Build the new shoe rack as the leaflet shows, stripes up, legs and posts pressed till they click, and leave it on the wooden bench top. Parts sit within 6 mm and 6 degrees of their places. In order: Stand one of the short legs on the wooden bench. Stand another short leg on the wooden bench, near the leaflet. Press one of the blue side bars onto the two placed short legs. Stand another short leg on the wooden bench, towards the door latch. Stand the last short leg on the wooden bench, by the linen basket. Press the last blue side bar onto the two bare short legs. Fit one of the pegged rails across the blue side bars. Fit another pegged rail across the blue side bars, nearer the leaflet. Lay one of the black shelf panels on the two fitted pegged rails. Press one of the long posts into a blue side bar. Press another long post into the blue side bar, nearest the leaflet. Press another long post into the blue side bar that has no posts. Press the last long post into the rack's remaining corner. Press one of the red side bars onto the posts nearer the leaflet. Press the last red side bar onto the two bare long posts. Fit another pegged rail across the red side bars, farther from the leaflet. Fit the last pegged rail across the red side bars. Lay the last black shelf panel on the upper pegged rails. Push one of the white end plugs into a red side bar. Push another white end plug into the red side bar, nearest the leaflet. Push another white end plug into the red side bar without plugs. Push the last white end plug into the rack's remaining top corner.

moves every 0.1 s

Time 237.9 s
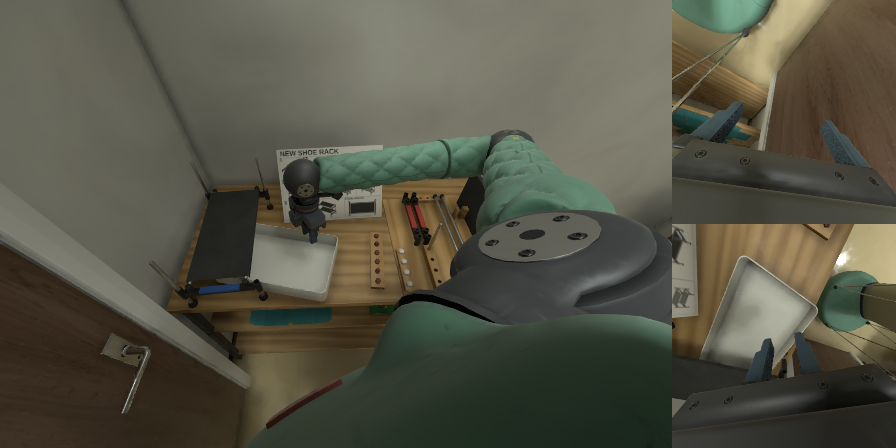C550 R485652365500600500556500417030e609593383 L425743205475587542410495456110e448622080 E462550

R553504512500508500500
R552504511500508500500
R552504511500508499500
R553504512500508499500
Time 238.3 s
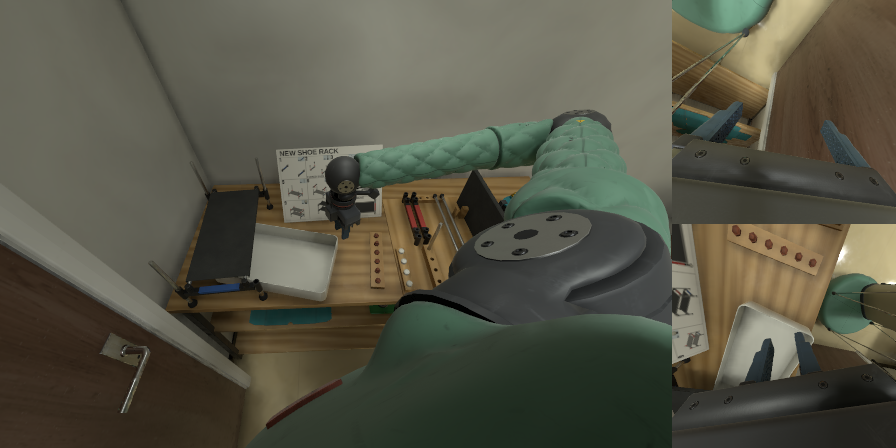C550 R508655370500600500546500411030e631576373 L425742205475587542410495456110e447622080 E462550

R552504511500508500500
R552503511500508500500
R553503511500508500500
R553504511500508500500
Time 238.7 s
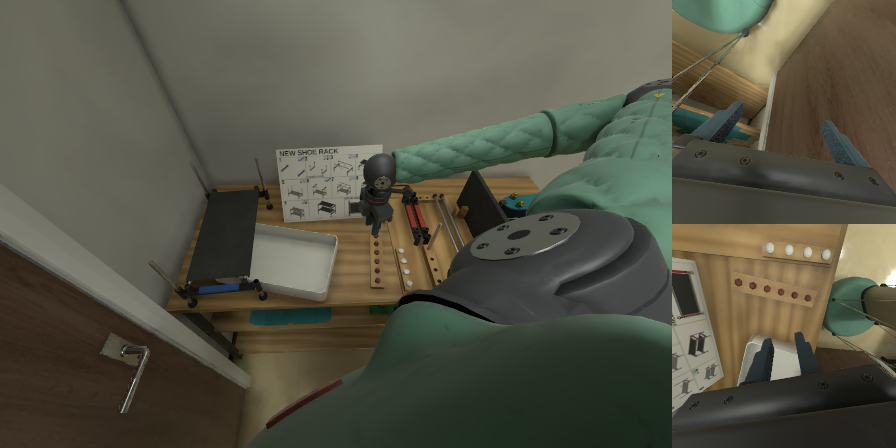C550 R531657376500600500535500406030e646556361 L425742205475587542410495456110e447622080 E462550

R553504511500508500500
R553504512500508500500
R552503512500508500500e516462473
R552503511500508499500e514467474
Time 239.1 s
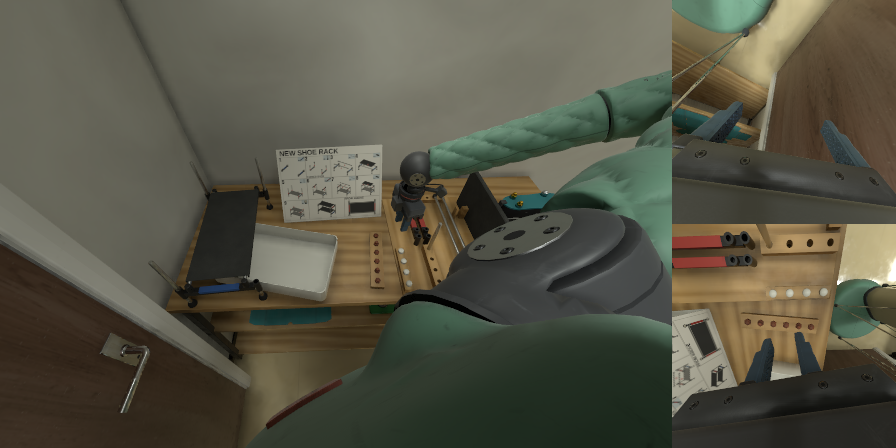C550 R555659382499600500523500403030e655537348 L425743205475587542410495456110e447622080 E462550

R552504511500508499500
R551504511500508500500
R550504511500508500500
R546503510501507500500
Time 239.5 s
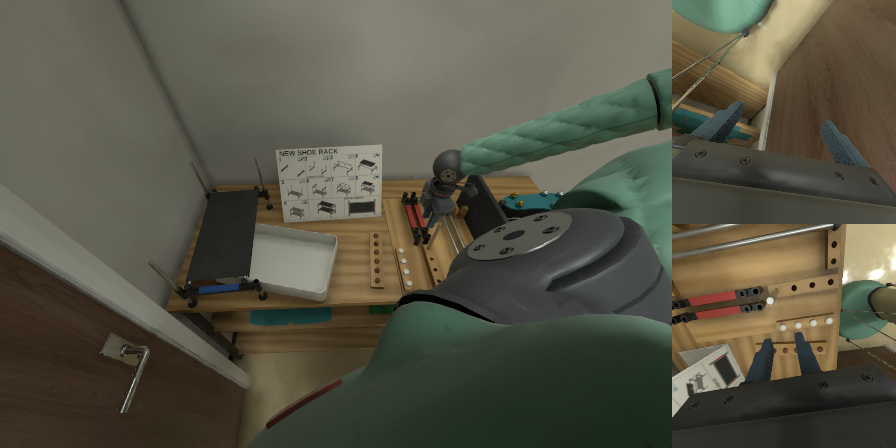C550 R577662387499600500510500401030e658524339 L425742205474587542410495456110e447622080 E462550

R534502507500505499500
R522500505500504499500
R510500502
hold
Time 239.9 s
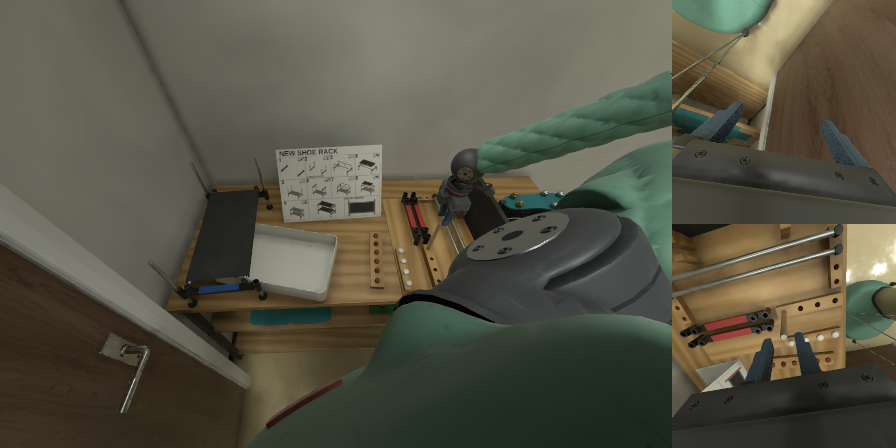C550 R588663390500600500504500400030e659519336 L424742205474587542410495456110e446622080 E462550

hold
hold
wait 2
R498499499
R497499499
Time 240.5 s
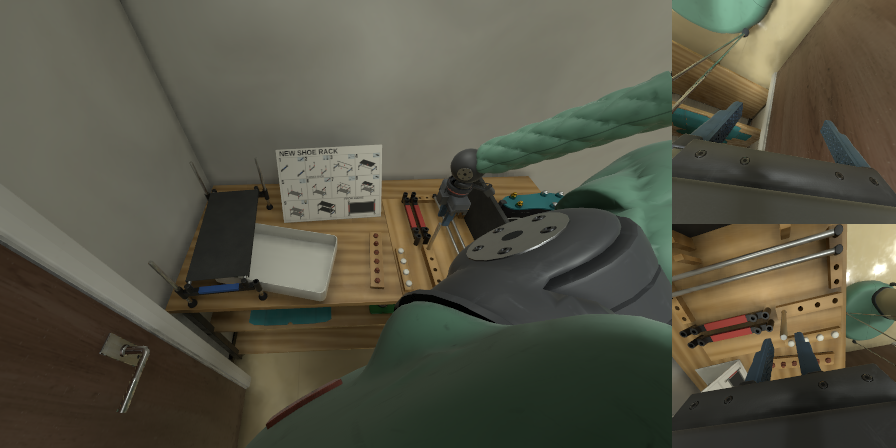C550 R588663390500600500505500400030e659519336 L424742205474587542410495456110e446622080 E462550

hold
hold
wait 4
R499508500e501509503
R499520500
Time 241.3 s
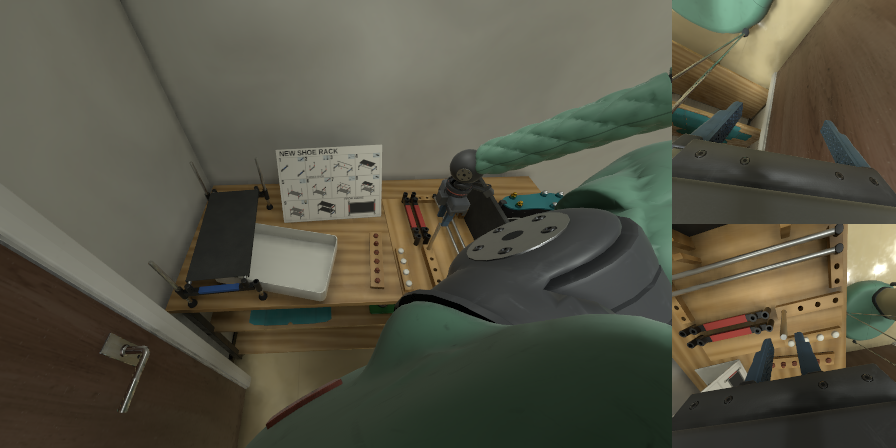C550 R588665390500600500504500400030e659521337 L425743205475587542410495456110e447622080 E462550

R499532500
R499539500
R498538500
R499530500
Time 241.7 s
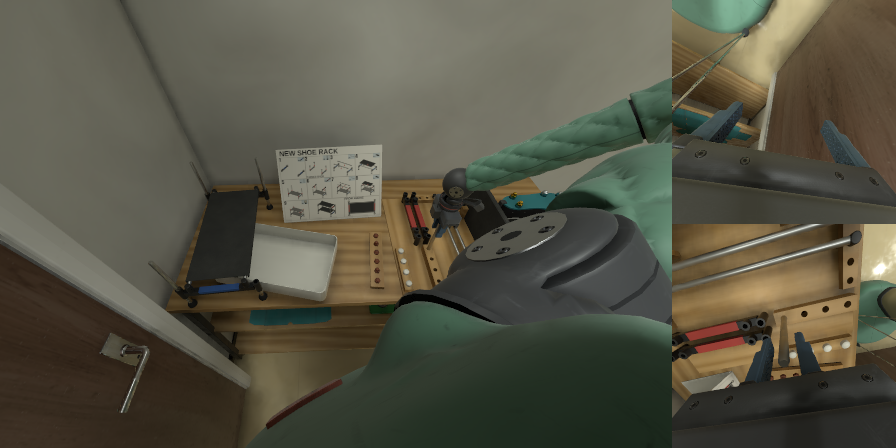C550 R588681390500600500505500400030e657531344 L424743205474587542410495456110e447622080 E462550

R499522499
R500515498
R499507498
hold
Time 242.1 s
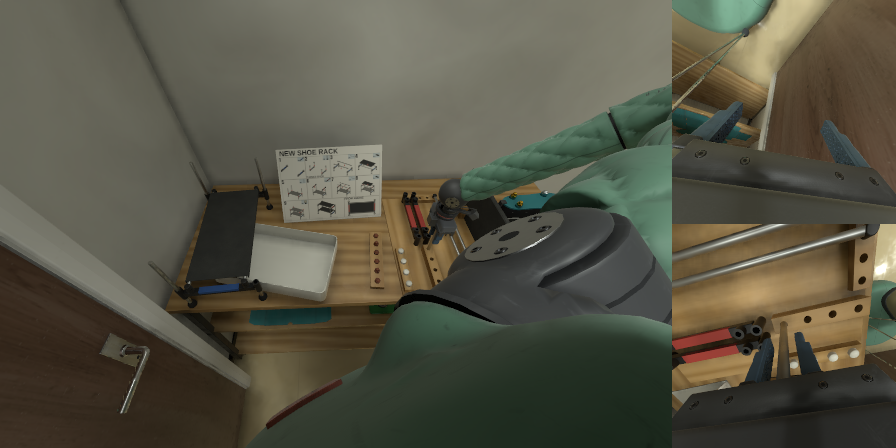C550 R587688390500600500505500400030e655536347 L424743205475587542410495456110e446622080 E462550

hold
hold
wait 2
R500498500
hold
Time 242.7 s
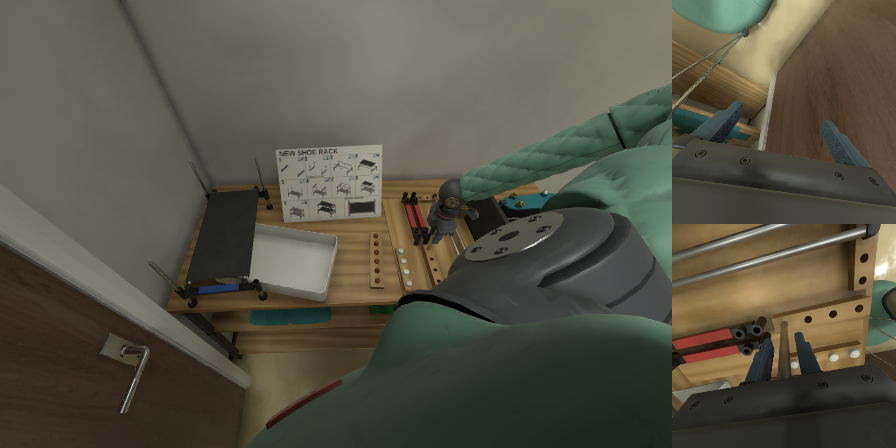C550 R588688390500600500505500400030e655536347 L424743205475587542410495456110e447622080 E462550

R500498499
hold
hold
R500499499500500500470
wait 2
